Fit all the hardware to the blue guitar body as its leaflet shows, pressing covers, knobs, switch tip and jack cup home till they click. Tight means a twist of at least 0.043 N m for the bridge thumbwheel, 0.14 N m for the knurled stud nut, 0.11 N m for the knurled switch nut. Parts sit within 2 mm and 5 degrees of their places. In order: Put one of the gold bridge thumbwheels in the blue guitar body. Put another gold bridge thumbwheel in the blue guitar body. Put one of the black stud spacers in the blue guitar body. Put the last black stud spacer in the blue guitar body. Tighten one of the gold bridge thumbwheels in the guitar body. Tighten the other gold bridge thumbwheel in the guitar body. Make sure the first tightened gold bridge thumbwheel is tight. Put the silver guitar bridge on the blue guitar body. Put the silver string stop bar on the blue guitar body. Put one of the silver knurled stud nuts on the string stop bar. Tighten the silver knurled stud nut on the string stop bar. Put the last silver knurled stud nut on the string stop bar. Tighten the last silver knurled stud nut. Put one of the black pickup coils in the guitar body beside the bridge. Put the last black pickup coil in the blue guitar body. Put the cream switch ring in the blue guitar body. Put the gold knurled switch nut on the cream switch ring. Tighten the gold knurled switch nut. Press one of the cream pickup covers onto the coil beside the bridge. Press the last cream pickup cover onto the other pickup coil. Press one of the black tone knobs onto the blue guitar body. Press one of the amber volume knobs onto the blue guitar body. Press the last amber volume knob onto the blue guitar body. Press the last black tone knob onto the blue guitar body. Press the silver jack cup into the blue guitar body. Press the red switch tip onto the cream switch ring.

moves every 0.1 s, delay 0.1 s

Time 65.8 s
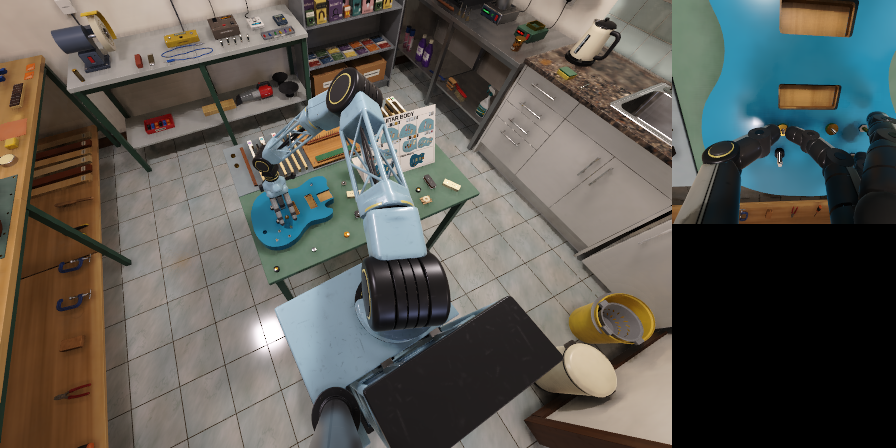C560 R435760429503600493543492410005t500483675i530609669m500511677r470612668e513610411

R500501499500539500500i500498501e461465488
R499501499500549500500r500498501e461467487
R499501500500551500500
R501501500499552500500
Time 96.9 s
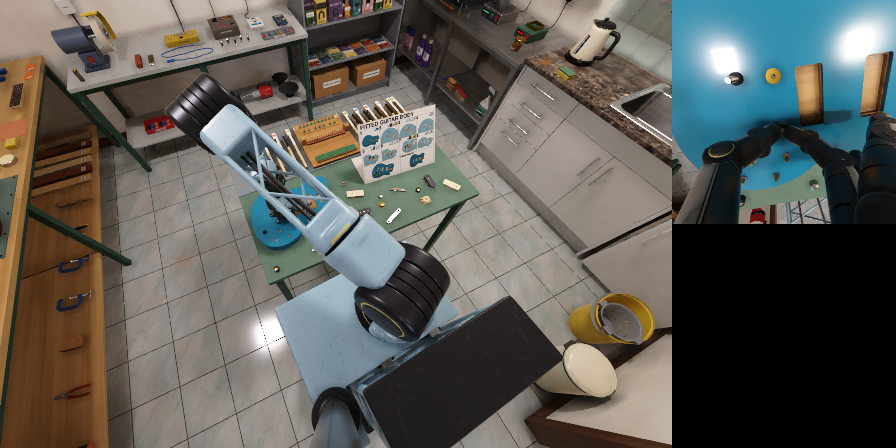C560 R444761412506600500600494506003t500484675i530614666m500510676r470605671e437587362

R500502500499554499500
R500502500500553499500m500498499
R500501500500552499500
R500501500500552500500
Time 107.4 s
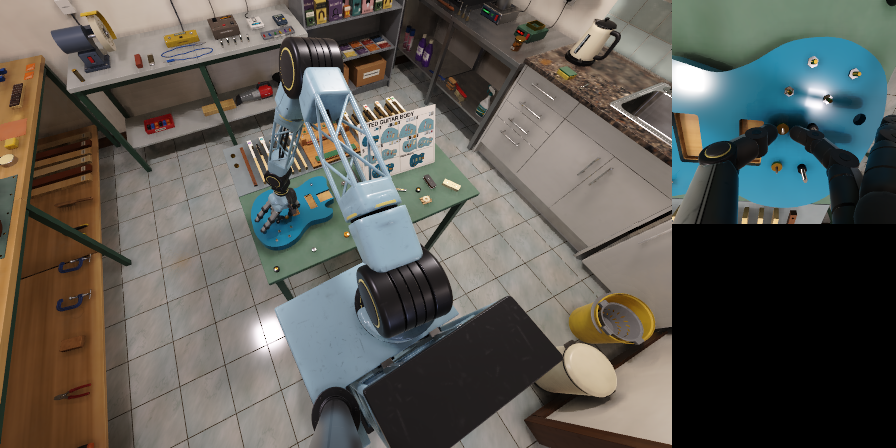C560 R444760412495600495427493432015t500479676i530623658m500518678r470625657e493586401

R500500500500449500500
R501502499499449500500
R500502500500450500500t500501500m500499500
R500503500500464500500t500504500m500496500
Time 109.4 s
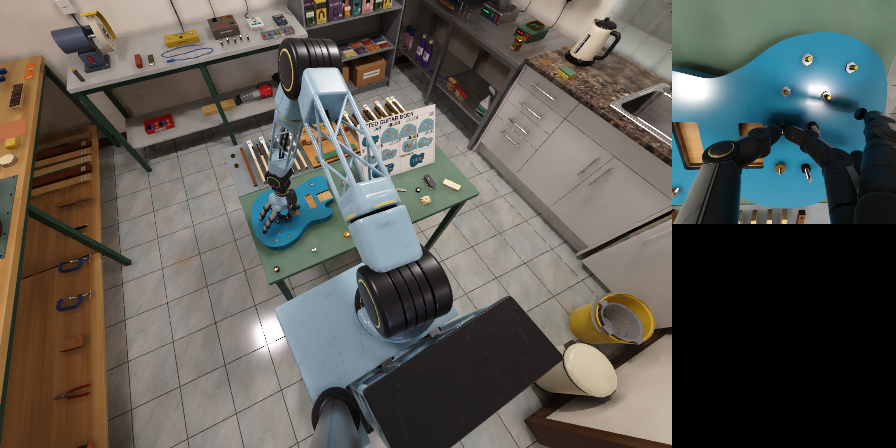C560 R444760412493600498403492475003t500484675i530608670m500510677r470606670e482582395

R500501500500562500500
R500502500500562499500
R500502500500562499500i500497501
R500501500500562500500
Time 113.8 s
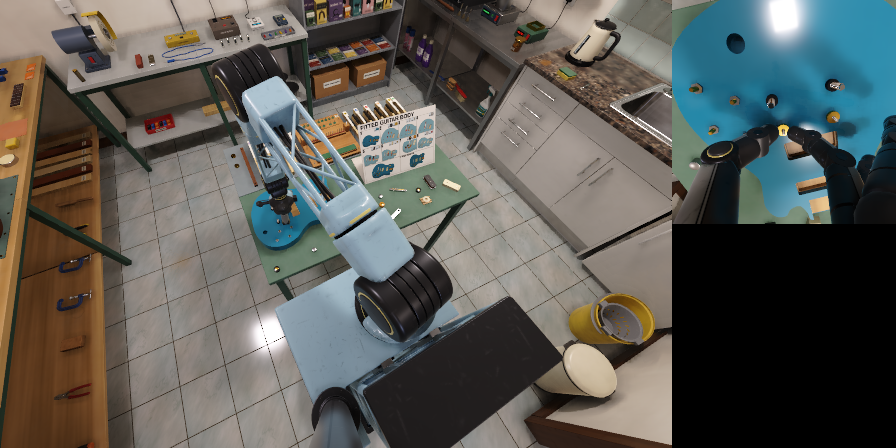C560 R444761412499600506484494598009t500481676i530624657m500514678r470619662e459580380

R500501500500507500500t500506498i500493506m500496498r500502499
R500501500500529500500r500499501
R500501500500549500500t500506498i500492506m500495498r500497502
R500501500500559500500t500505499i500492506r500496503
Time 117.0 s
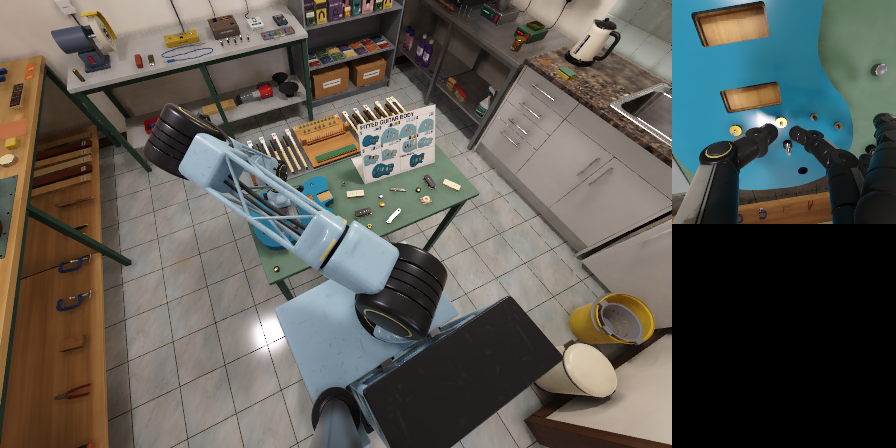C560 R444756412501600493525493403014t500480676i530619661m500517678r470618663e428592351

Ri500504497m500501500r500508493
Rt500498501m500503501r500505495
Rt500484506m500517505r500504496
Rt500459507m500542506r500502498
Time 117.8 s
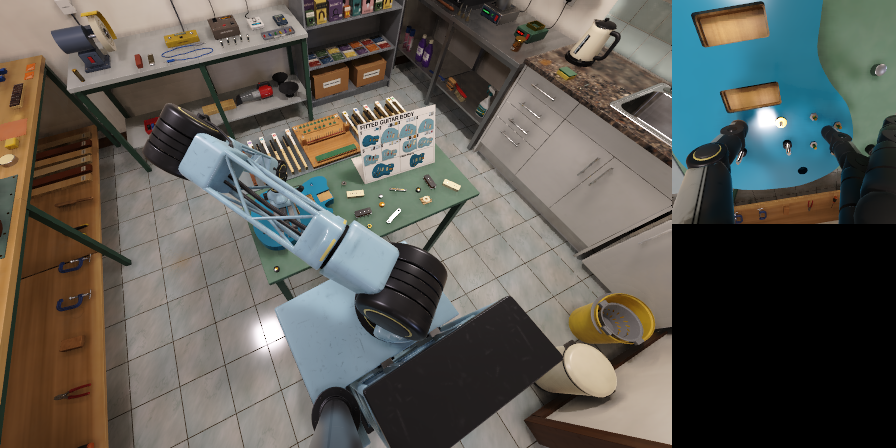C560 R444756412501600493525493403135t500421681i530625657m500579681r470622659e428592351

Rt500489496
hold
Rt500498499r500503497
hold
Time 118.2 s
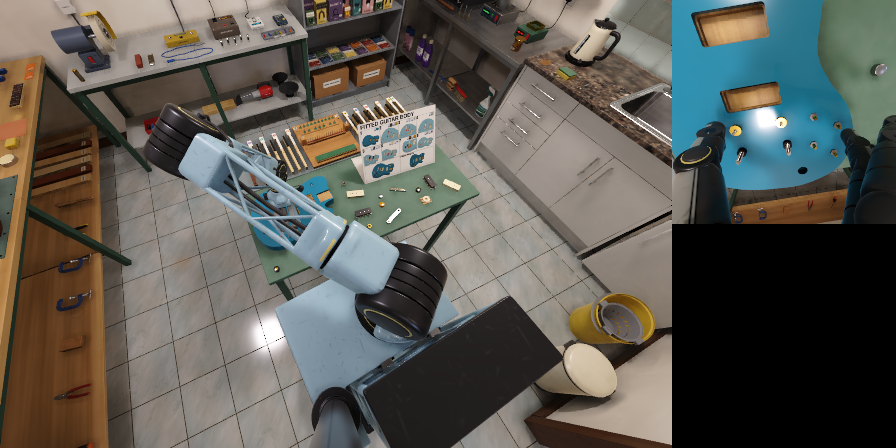C560 R444756412501600493525493403152t500407676i530625657m500590678r470621660e428592351

R500498499
R500497499r500503497
R500495499
R501495500500498500500
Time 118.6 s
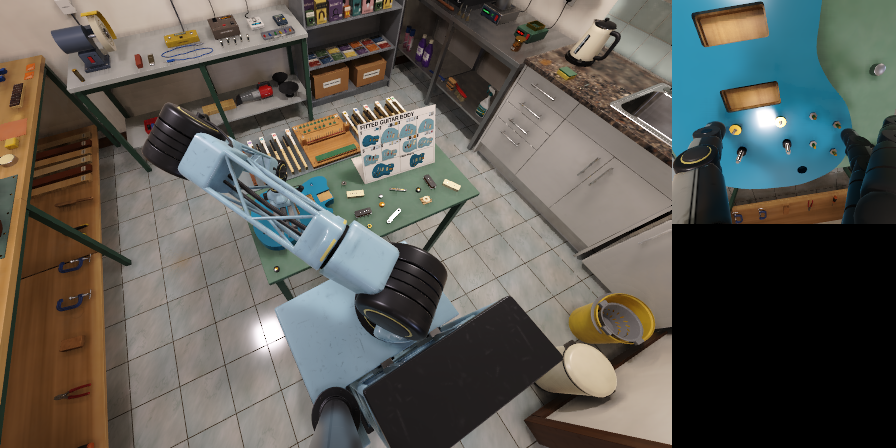C560 R444755412501600493525493403152t500408676i530625657m500590678r470620661e428591351

R500495500499496500500t500503500m500497500r500505495
R500497500499494500500t500507500m500493500
R500498501499493500500t500510500m500491500r500505495
R501499501499492500500t500510500m500490500
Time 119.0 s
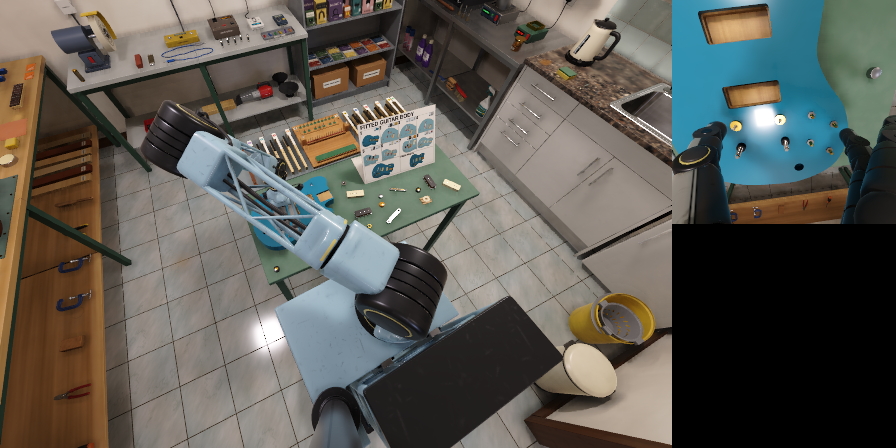C560 R443753412502600493531492405149t500413676i530625657m500585678r470620662e429590351

R501499500499490499500t500510500m500490500
R500500500499489499500t500508500m500489500
R499500500499488499500t500507500m500489500
R500500501499487500500t500506500m500489500
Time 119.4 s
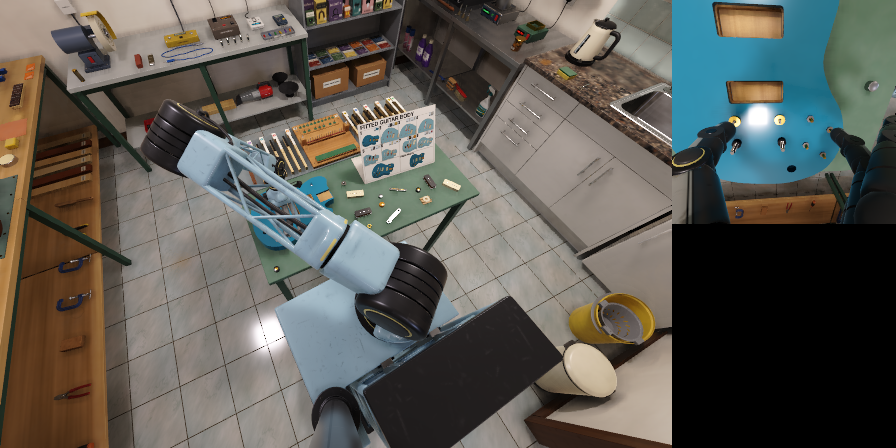C560 R444753412504600491544491411124t500424676i530625657m500572678r470619662e429590351

R500500500499486500500t500506500m500489500
R501501500499486499500t500507500m500489500
R500501500499485499500t500508499m500489500
R500502500499484499500t500508499m500488500
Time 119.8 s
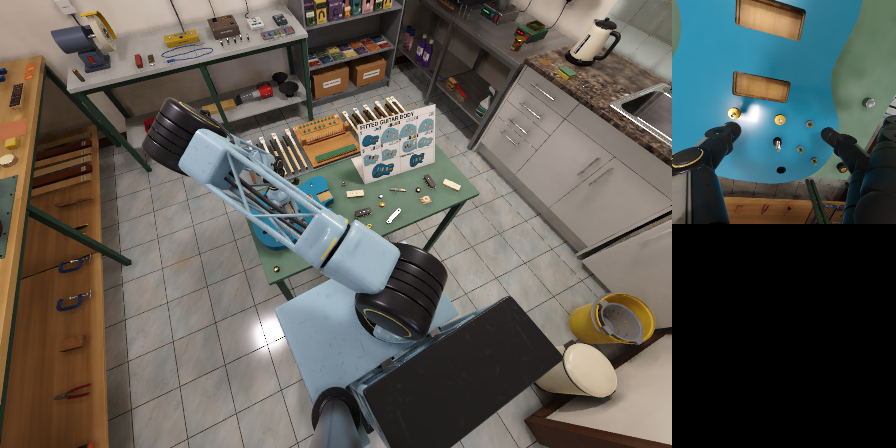C560 R444753412506599491561489421104t500431677i530625657m500558678r470619662e429591352

R500502500499484499500t500509500m500488498e497503497
R500502500499485499500t500509500m500488493
R499502500499485499500t500509500m500489488
R500503500499485499500t500509500m500490485
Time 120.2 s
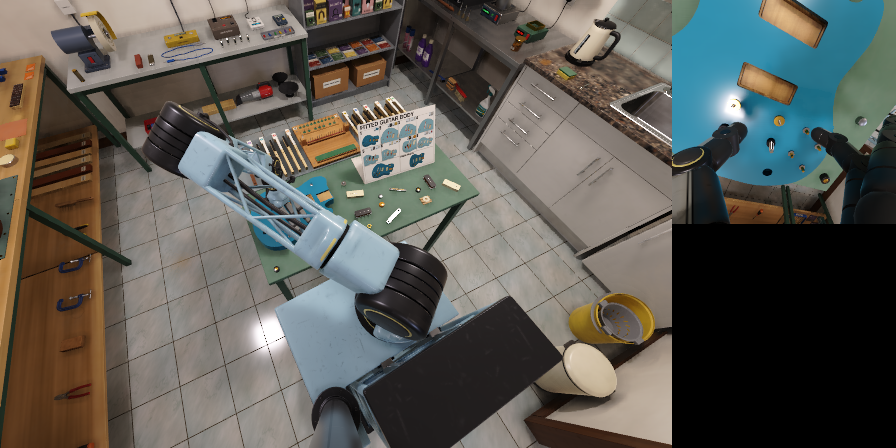C560 R444754412509599491577487437079t500440676i530625657m500543674r470619662e429592351

R501503500500485499500t500509500m500490489
R500503500500485499500t500509497m500490494
R500503500500486499500t500511492m500490498
R500504500499488498500t500511487m500491499
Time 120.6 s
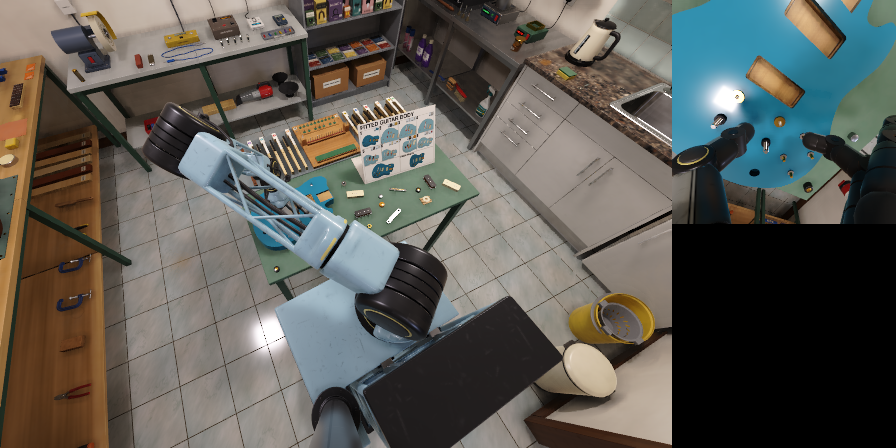C560 R444756412513599493588486456056t500451675i530625657m500530661r470619662e428592351

R500505500500489499500t500511484
R500506500500489499500t500510488m500494499
R501506500500490499500t500509494
R501507500500492499500t500507498m500497500
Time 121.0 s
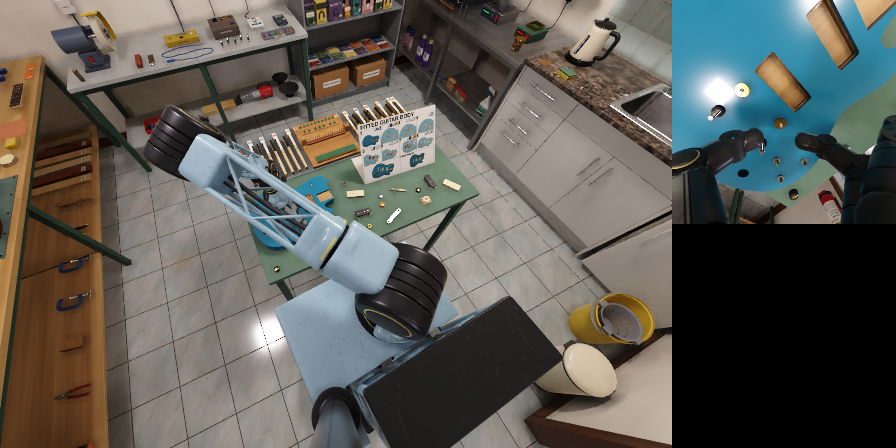C560 R444758412515599495594484471033t500465658i530625657m500522660r470619662e428594351

R500507500500494499500t500506500
R500507500500496500500t500505501
R500507501500498500500t500506501
R501506501
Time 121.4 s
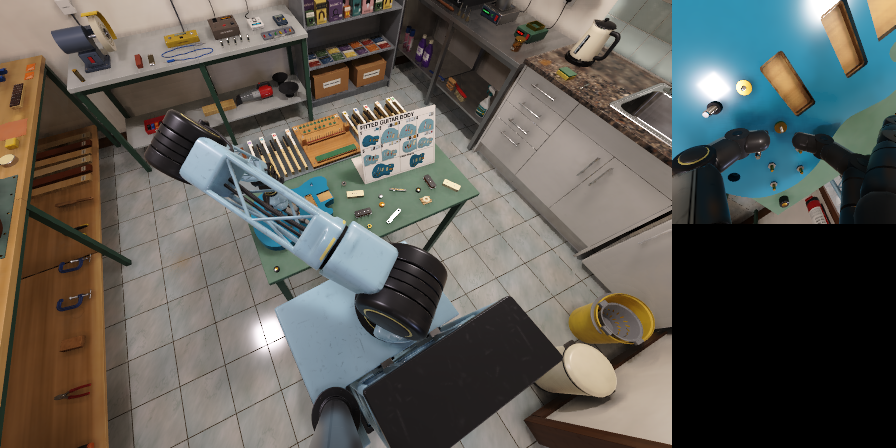C560 R444761412517599496596483478024t500472658i530625657m500520660r470619662e428596352

R500505500t500505500
R500503499t500501499m500497499r500505496
R500502499t500500499m500499500r500505495
Rt500499500
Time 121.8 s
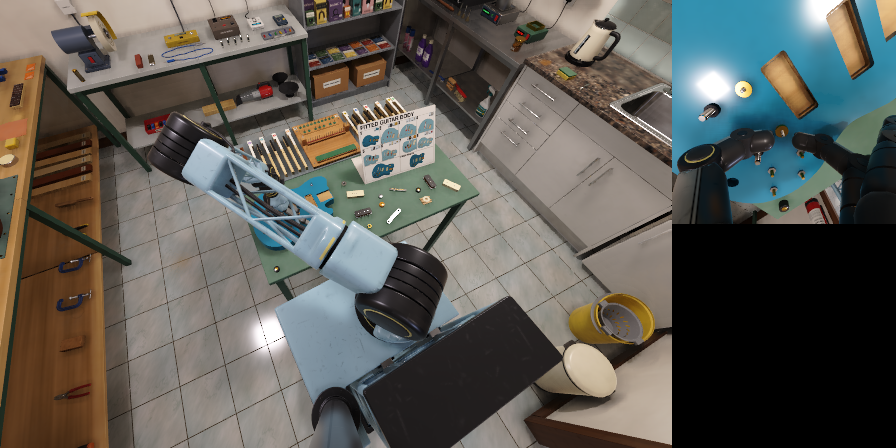C560 R444763412517598496596483478019t500476658i530625657m500519660r470620661e427598352

Rt500502500i500499501m500498499r500503498
Ri500500499m500501500
Rt500502500r500505496
hold
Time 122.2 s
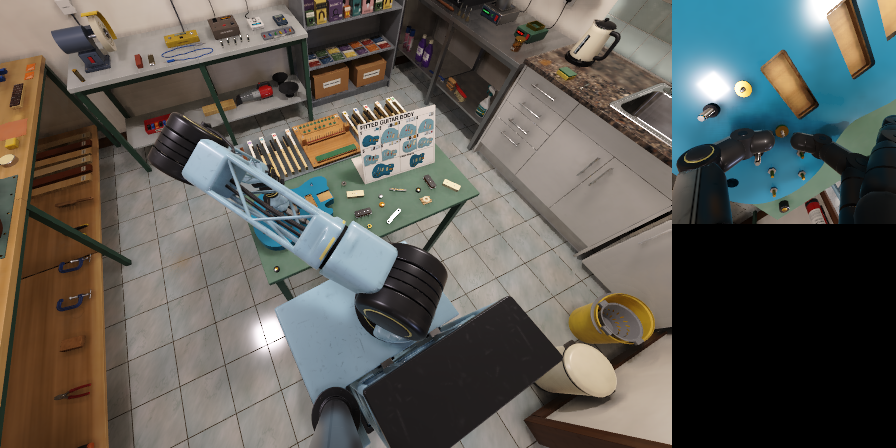C560 R444763412517599496596483478018t500477658i530623659m500518659r470622659e427598352

R500502500500499500500i500503497
R500504500i500503497
R500506500i500503497r500502498
R500506500
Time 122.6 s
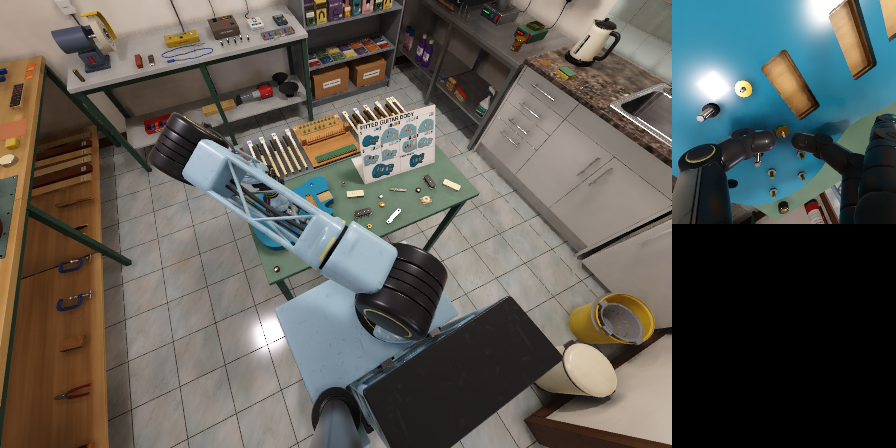C560 R444764412517598496596483479018t500478658i530620661m500519660r470623659e427599352

R500504500i500503497
R500502500i500506494
R500501501r500502498
Rt500504500i500507494m500497500
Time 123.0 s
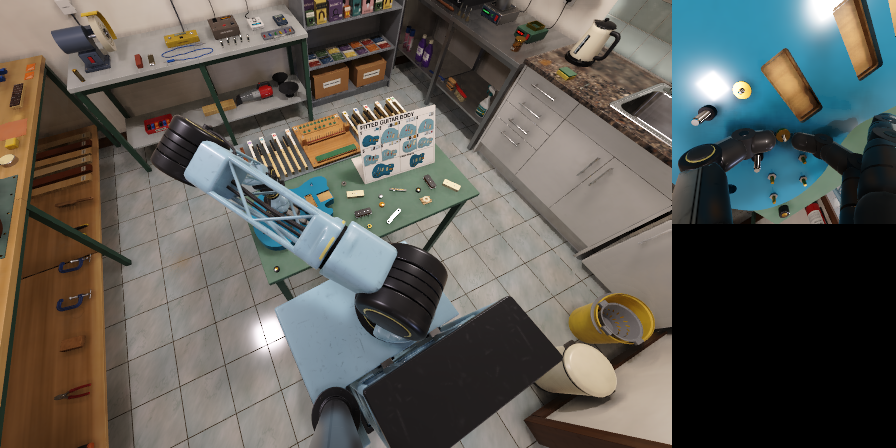C560 R444766412517598496596483479018t500478658i530618663m500519660r470623659e427600353

Rt500505500m500496500
Rm500496500r500502498
Rt500504500m500496500
Rt500499500m500499500
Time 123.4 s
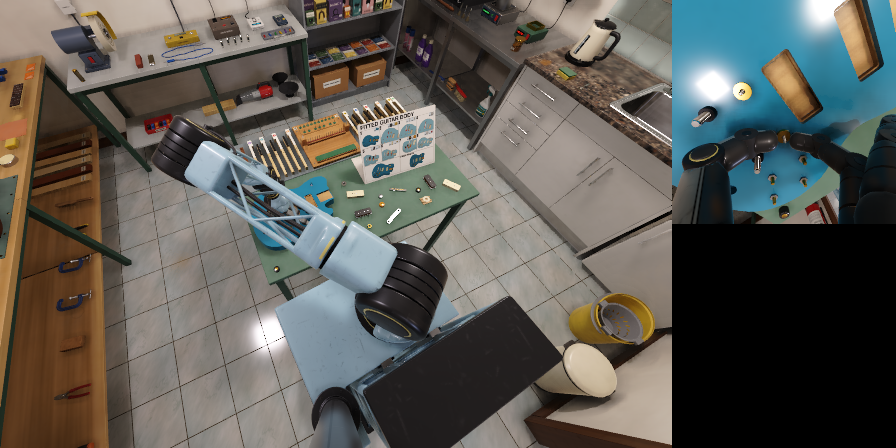C560 R444766412517599496596483479012t500481658i530624658m500516660r470622659e427600353

Rt500501498i500499500m500497498r500502498
Rt500503497i500496503m500494496r500498501
Rt500504497i500492506m500492496r500494505
Ri500493506r500492506
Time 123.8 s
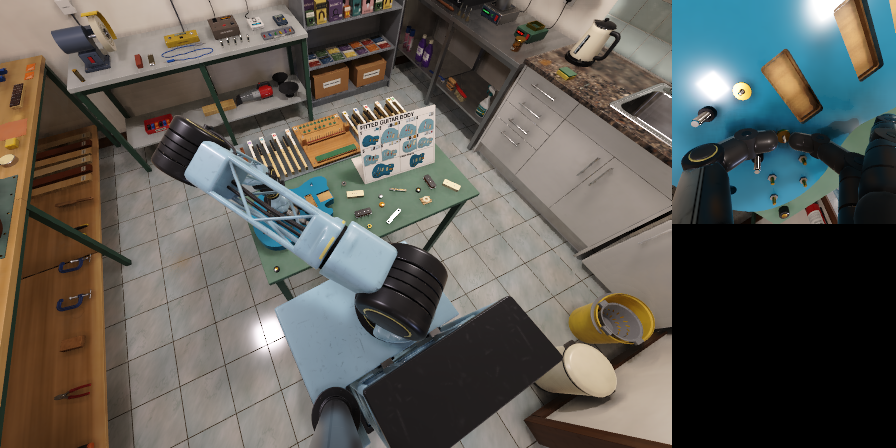C560 R444766412517598496596483479012t500481658i530616665m500516660r470617664e427600353

Rt500505498i500495504r500494505
Ri500497502r500495503
Ri500497502r500498501
Rr500498501
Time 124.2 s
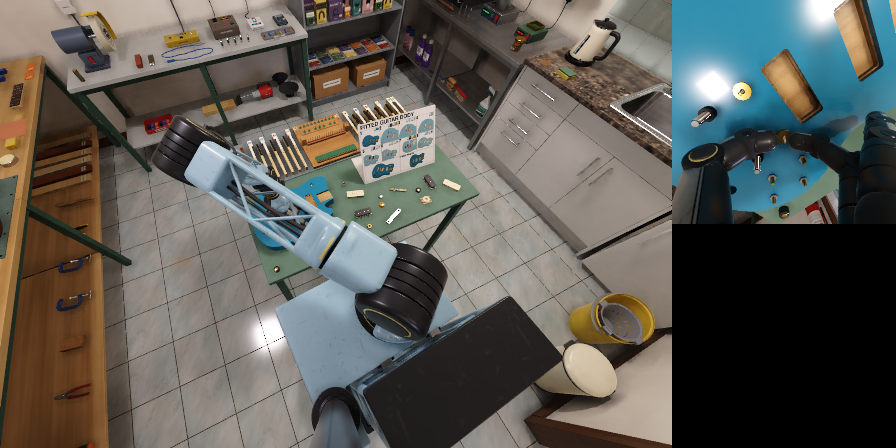C560 R444766412517599496596483479011t500481658i530609669m500516660r470609670e427600353

R500500499500504500500i500497502r500494503
R500500500500511500500
R500500500500516500500r500494503
R501500500500517500500r500494503
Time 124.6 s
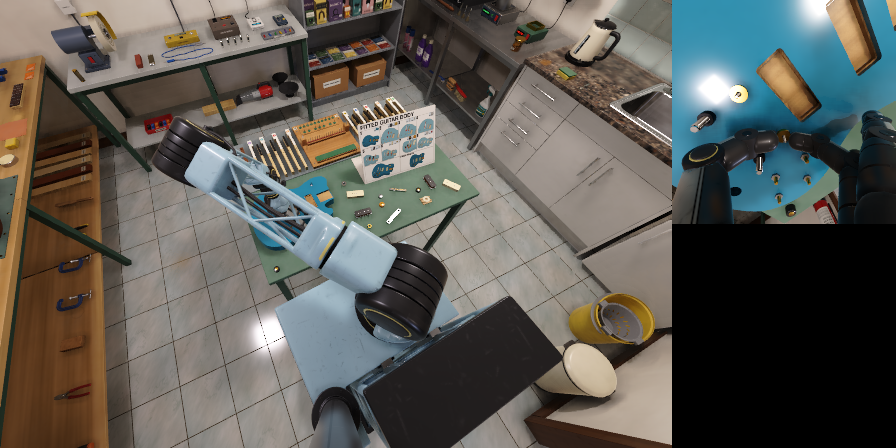C560 R444766412516599494593483467011t500481658i530607671m500516660r470603673e427601353

R501500500500517500500r500494503
R501500500500517500500
R501500500500517500500t500505498m500492496r500496502
R501500500500517500500e499504499
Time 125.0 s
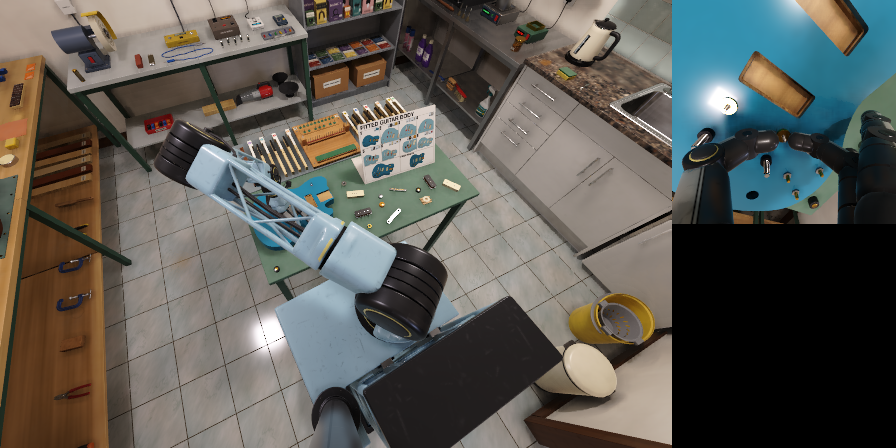C560 R444766412514599490582483446010t500481658i530607671m500515660r470597675e427603353

R501500500500517500500
R501500500500517500500
R501500500500513500500
hold
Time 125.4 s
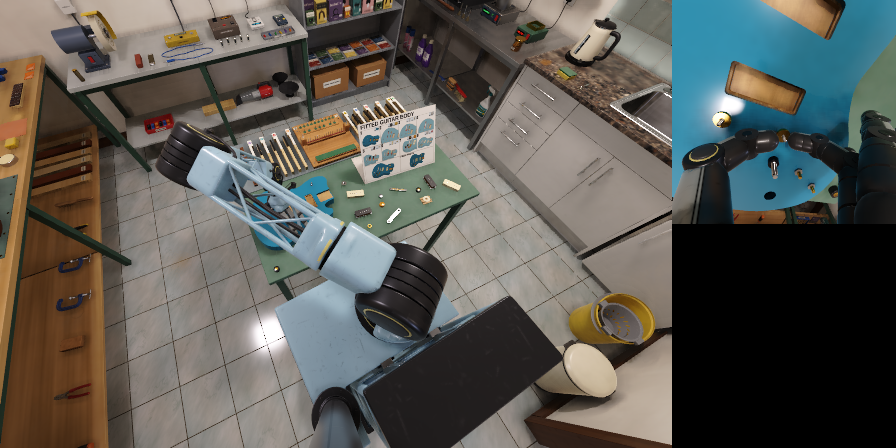C560 R444765412512599487568483429010t500481658i530607671m500515660r470596676e427604353

R501500500500502500500
hold
Rr500499500
Rt500502499m500496498
Rt500499500m500500501r500501500
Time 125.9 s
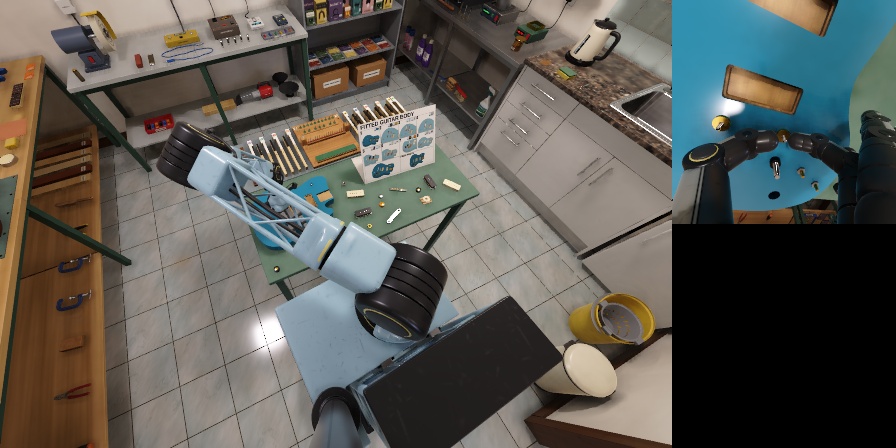C560 R444765412511599487567483427011t500480658i530607671m500515660r470596676e427604353

Rm500501500r500501500
Rt500499500
Rt500499500m500502500
Rt500498500m500503500
Rt500496500m500503500
Rt500497500
Rt500499500i500508494m500502500r500513493
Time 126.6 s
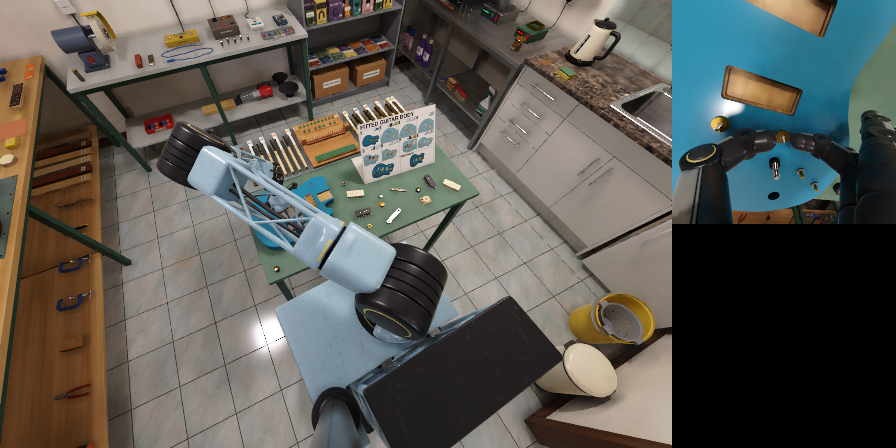C560 R444765412511599487567483427017t500477658i530607671m500518660r470596676e427604353

Ri500510493r500516491
Ri500510493r500515491
Ri500509493r500513491
Ri500507494r500512491
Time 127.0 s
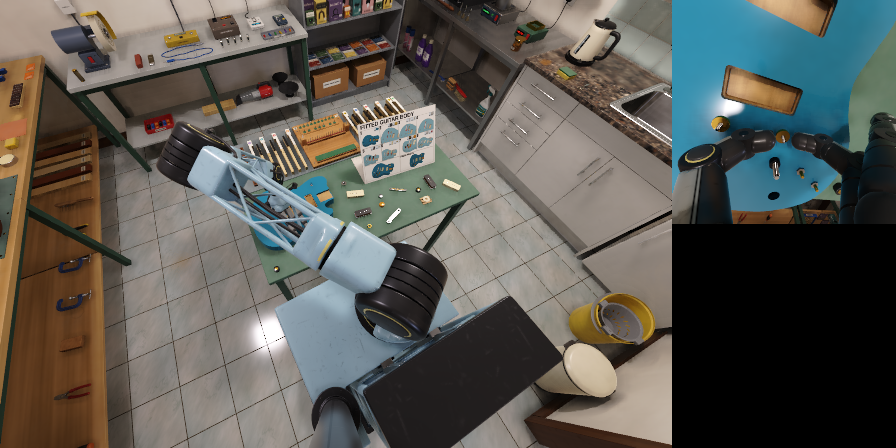C560 R444765412511599487567483427019t500478658i530618663m500520660r470613667e427604353

Rt500501500r500510492
Ri500505496r500507494
R500496500i500505496
R500490500i500504496
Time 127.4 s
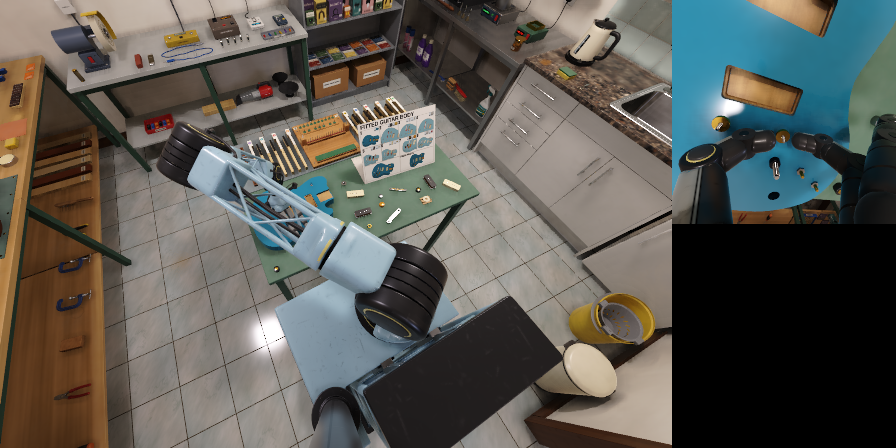C560 R444765412511599487567483427018t500478658i530622659m500520660r470623658e427603353

R496483508500493501500r500502499
R489478522500482501500i500503498
R483485534501474501500i500505496
R480498540501470501500i500503497
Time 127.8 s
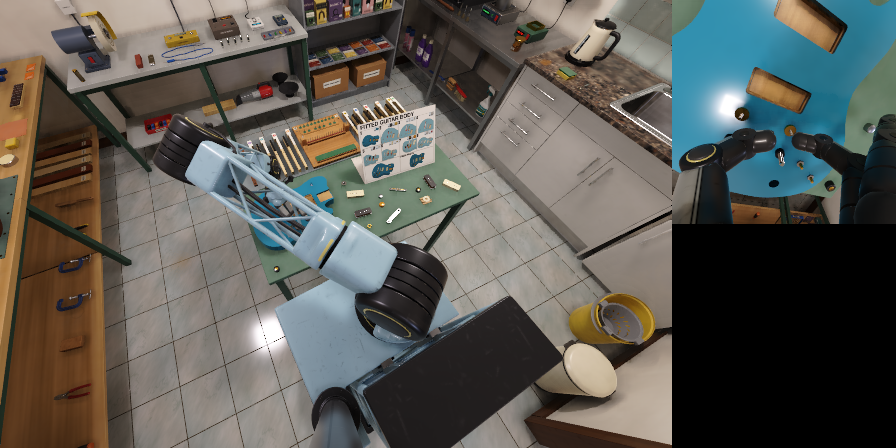C560 R440758420512599490581484443018t500478658i530624658m500520660r470624658e428600354

R485509532501476501500
R492514518501487501500e501519507
R497511506501495501500i500503497e499511501
Re499505500
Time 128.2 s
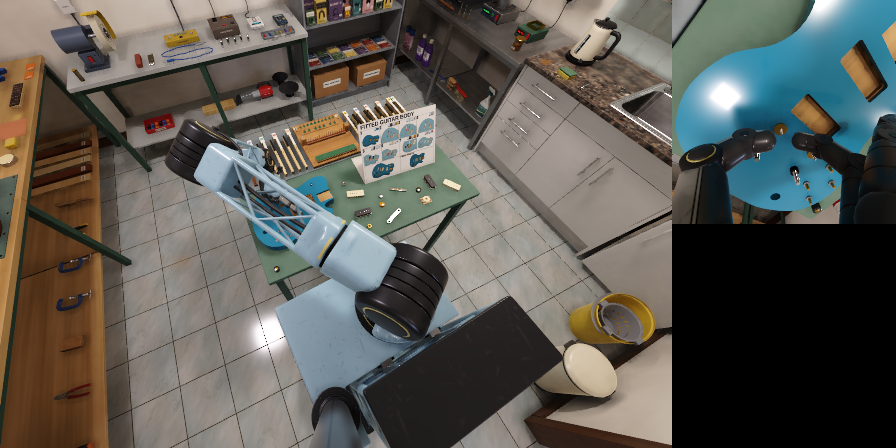C560 R436762429513599494592485463018t500478658i530621660m500520660r470623658e429607357

hold
hold
R501500500
hold
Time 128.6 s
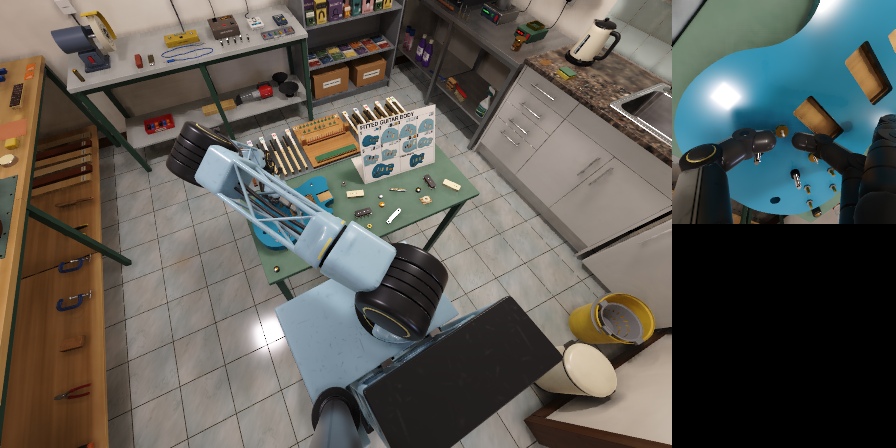C560 R436763429513599494592486463018t500478658i530622659m500520660r470623658e429607357

R500501500
R501503500
R501505500
R501506500
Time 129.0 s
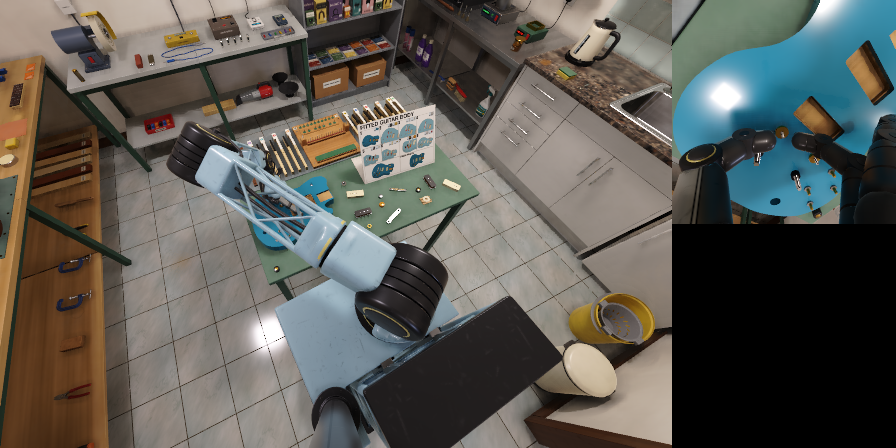C560 R436764429513599494592486463018t500478658i530622659m500520660r470623658e429608357

R500505500
R500504500
R500503500
hold
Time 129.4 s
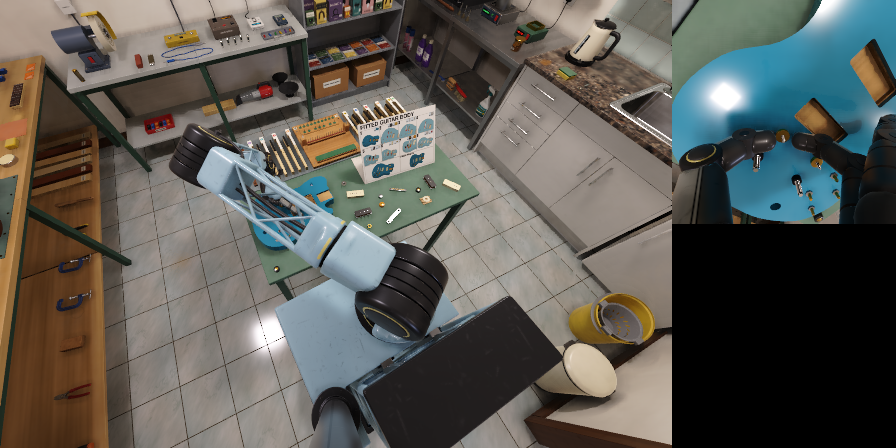C560 R436766429513599494592486463018t500478658i530622659m500520660r470623658e429609358

hold
Rt500502500i500503497m500497500
Rt500505500m500495500
Rm500495500
Rt500499500i500503497m500495500
R501500499500500499500m500498500
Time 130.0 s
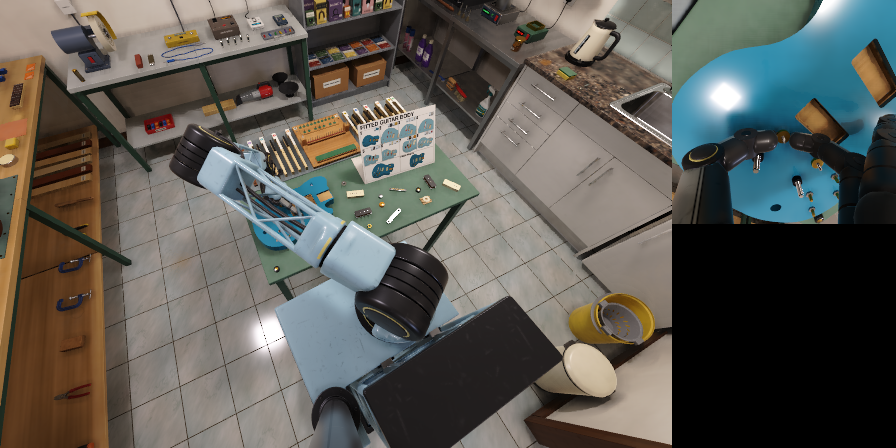C560 R436766429513599494592486463011t500481658i530621660m500516661r470623658e429609358

Rt500501498i500503498m500497498r500501499
Rt500505498i500499500m500495497r500497502
Rt500506497i500495504m500493495r500493506
Ri500492506r500491507
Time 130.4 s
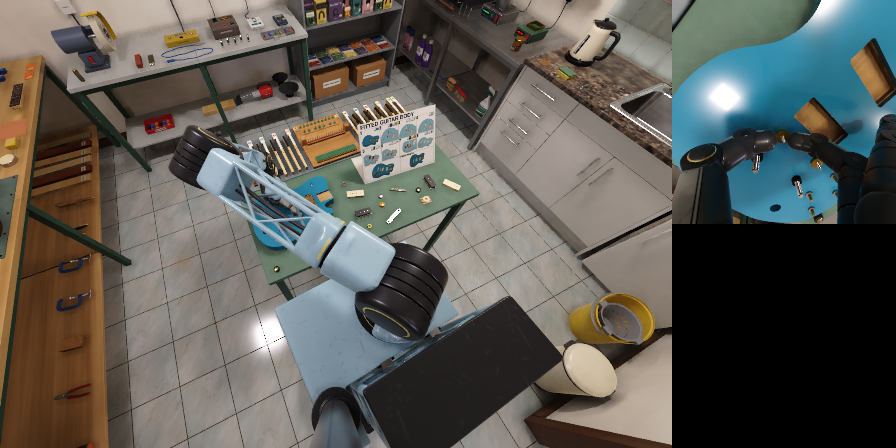C560 R436766429514599494592485463011t500480658i530621660m500515660r470620661e429609357

Rt500506497i500492506m500491495r500493505
Ri500492506r500494504
Ri500492505r500493505
Ri500492505r500492505
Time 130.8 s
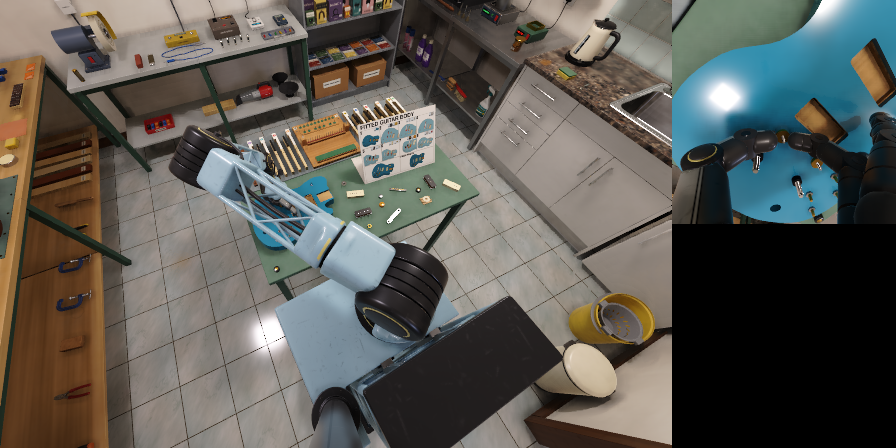C560 R436766429514599494592485463011t500480658i530612667m500515660r470611668e429609357

R500500500500502500500i500492505r500494504
R500500500500508500500i500492505r500498501
R500500500500514500500i500492504r500498501
R500500500500517500500
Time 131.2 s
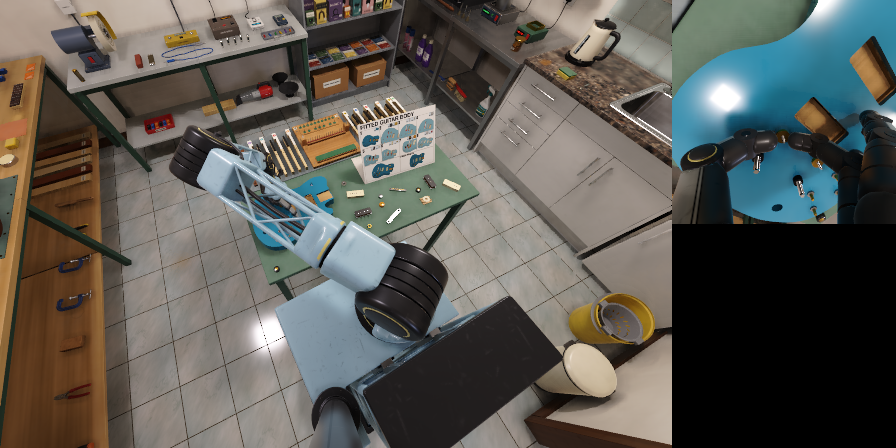C560 R436766429513599493589485457011t500480658i530602673m500515660r470605672e429610357

R501500500500518500500
R501500500500517500500i500496501r500497501
R501500500500517500500
R501500500500517500500i500498501r500497501
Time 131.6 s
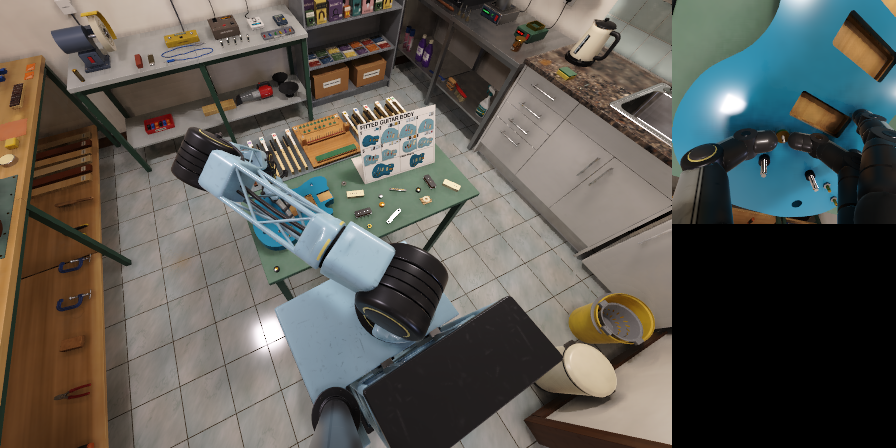C560 R436766429511599490576485437011t500480658i530596676m500515660r470601674e429612358

R501500500500518500500r500496502
R501500500500518500500r500495502
R501500500500515500500
R500500500500509500500
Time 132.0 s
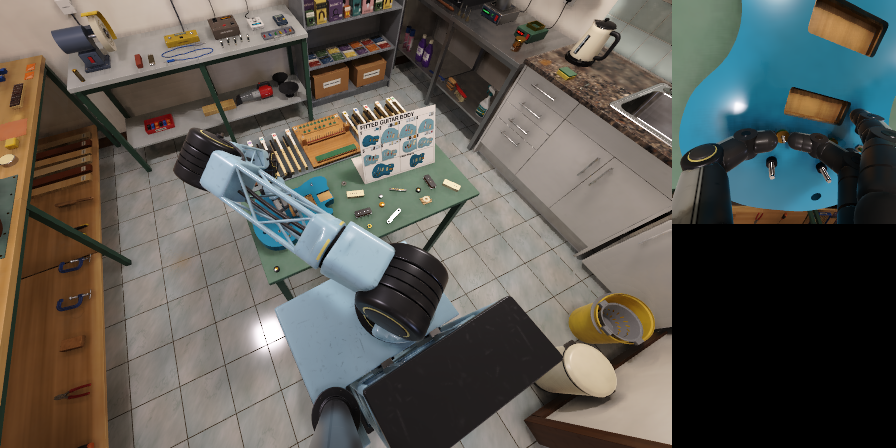C560 R436766429509599488558485420011t500480658i530595676m500515660r470596676e429612359

hold
hold
Rt500505498m500492496
Rt500502499m500496498
Rt500499500m500501500
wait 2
Rt500498500m500502500
Rt500497500i500514493m500504500r500513493
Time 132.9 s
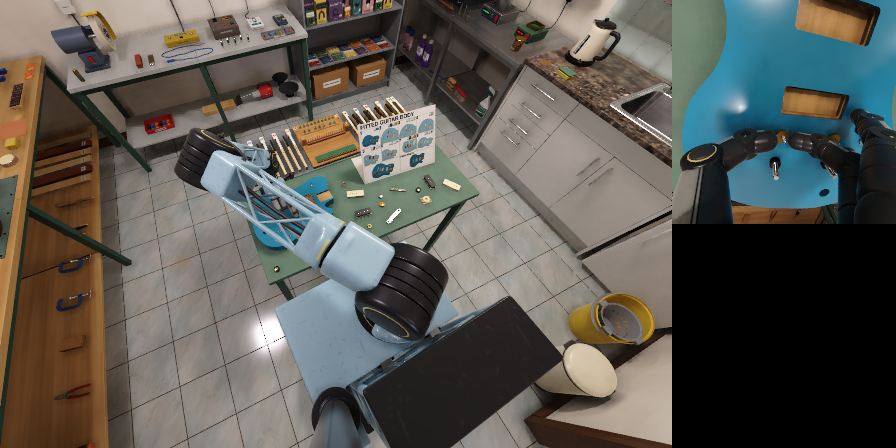C560 R436766429508599487554485417013t500479658i530595676m500516660r470595676e429612359

Rt500499500i500520489m500504500r500520489
Ri500519488r500520488
Ri500515489r500517488
Ri500511491r500511491
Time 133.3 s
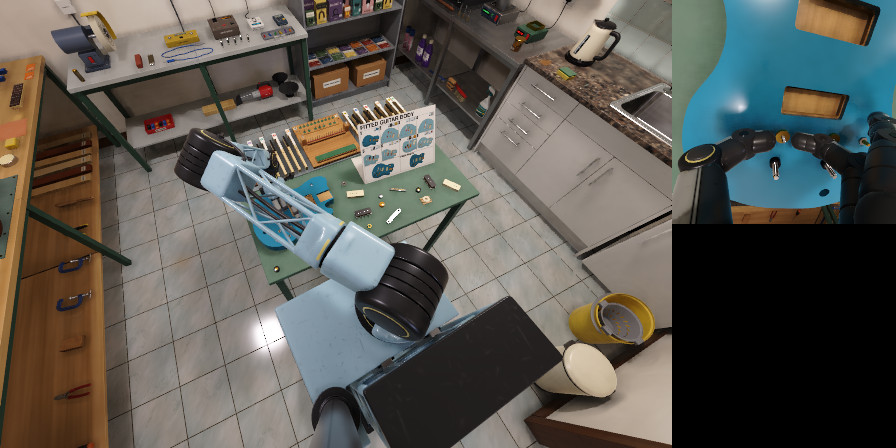C560 R436766429508599487554485417018t500478658i530615664m500519660r470616664e429612359

Ri500509493r500508494
hold
Rr500502498
hold
hold
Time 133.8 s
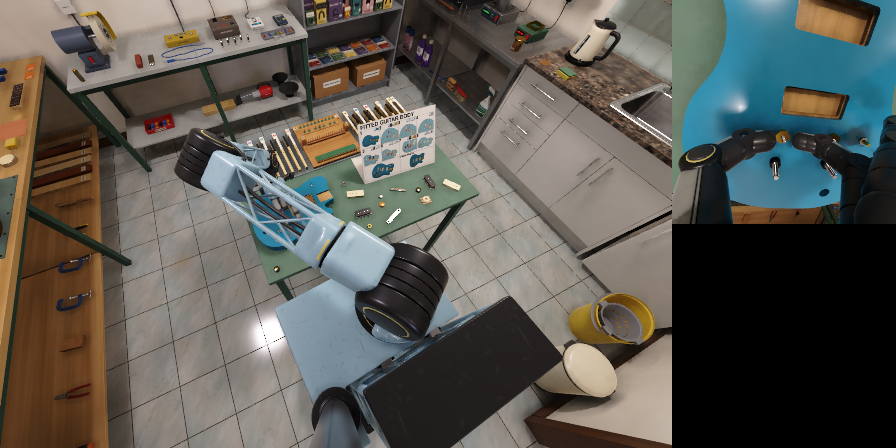C560 R436766429508599487554485417018t500478658i530625657m500519660r470624658e429612359

R500500500500495500500
R500500500500488500500
R500500500500484500500
R500500500500483500500
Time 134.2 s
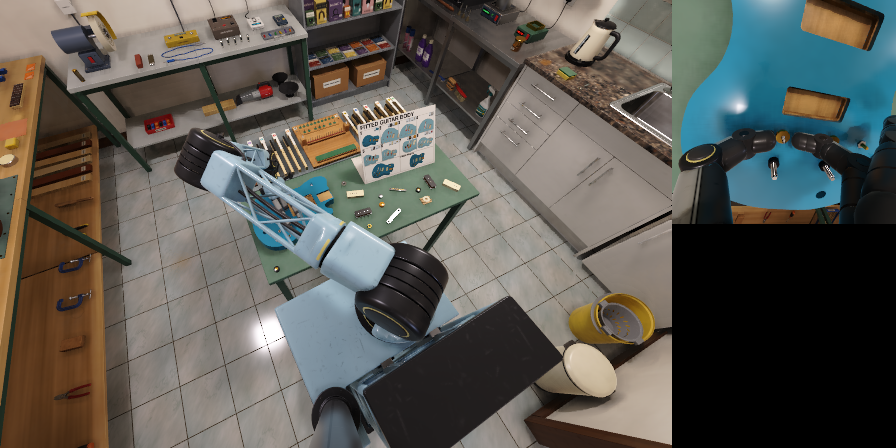C560 R436766429509599488562485423018t500478658i530624657m500519660r470624657e429612359

R500499500500483500500e498497496
R500499500500483500500
R500499500500483500500
R500500500500483500500
